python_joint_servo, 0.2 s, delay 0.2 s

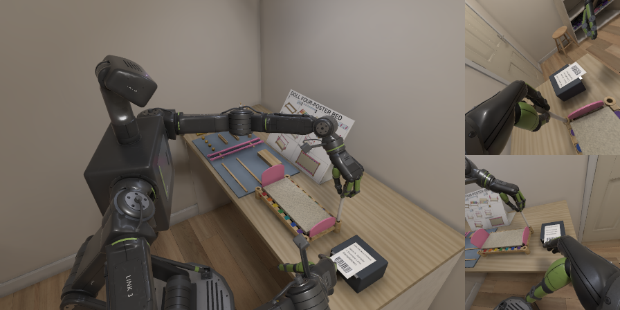R joints 54 79 -55 99 -57 55 -165, 448 -287 180, -25 71 -66, 97 18 -18, 96, tips 15 -12 123, 21 106 124, 4 106 125, -13 107 122, -28 104 102. L joints 86 0 -71 37 90 -63 -31, 649 -62 186, 4 -3 -100, -46 89 -4, 4, tips 15 -35 124, 23 -51 125, 6 -57 125, -10 -41 62, -21 -39 56. Torso joints 351. Base. Camera 271 -718 839, 4 82 -57, 99 -10 -7
right.servo_j([0.935, 1.370, -0.966, 1.731, -1.002, 0.956, -2.872])
right.gripper.move(0.096)
right.move_thumb(0.015, -0.012, 0.123)
right.move_index(0.021, 0.106, 0.124)
right.move_middle(0.004, 0.106, 0.125)
right.move_ring(-0.013, 0.107, 0.122)
right.move_little(-0.028, 0.104, 0.102)
left.servo_j([1.499, -0.007, -1.232, 0.645, 1.574, -1.094, -0.545])
left.gripper.move(0.004)
left.move_thumb(0.015, -0.035, 0.124)
left.move_index(0.023, -0.051, 0.125)
left.move_middle(0.006, -0.057, 0.125)
left.move_ring(-0.010, -0.041, 0.062)
left.move_little(-0.021, -0.039, 0.056)
torso.move(0.351)
base.move(0.000, 0.000, 0.000)

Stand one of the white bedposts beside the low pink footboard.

left.servo_j([1.480, -0.006, -1.232, 0.649, 1.567, -1.079, -0.549])
left.gripper.move(0.000)
left.move_thumb(0.015, -0.039, 0.123)
left.move_middle(0.006, -0.054, 0.124)
left.move_ring(-0.010, -0.040, 0.063)
